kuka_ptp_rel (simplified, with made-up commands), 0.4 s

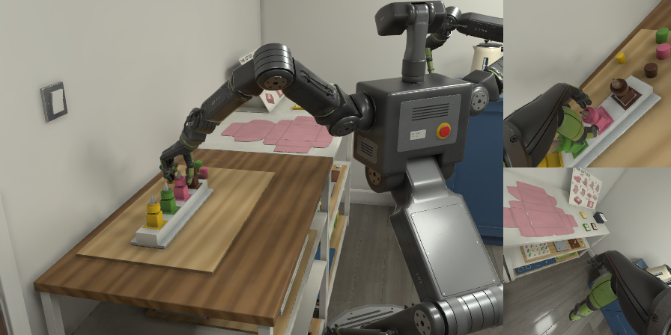R joints -1 114 33 122 -78 74 -136, 382 -306 314, 0 0 -100, 100 0 0, 96, tips 15 -12 123, 21 106 124, 4 106 125, -13 107 122, -28 104 102. L joints 34 134 -75 110 95 -18 34, 219 650 112, 0 0 -100, -75 -66 0, 44, tips 16 -18 125, 23 -77 126, 7 -77 126, -10 -40 66, -21 -39 59. Torso joints 343. Base. Camera -1220 925 707, 88 -31 -36, -34 -94 -3

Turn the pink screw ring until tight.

L: PTP_REL {A1 3.30, A2 -0.62, A3 -1.02, A4 -0.72, A5 3.41, A6 -1.35, A7 -6.87}
L: GRIP(14.3)
L: SET_thumb({thumb_x -0.9, thumb_y -11.8, thumb_z 0.0})
L: SET_index({index_x 0.1, index_y 12.8, index_z 0.0})
L: SET_middle({middle_x 0.0, middle_y 13.0, middle_z 0.0})
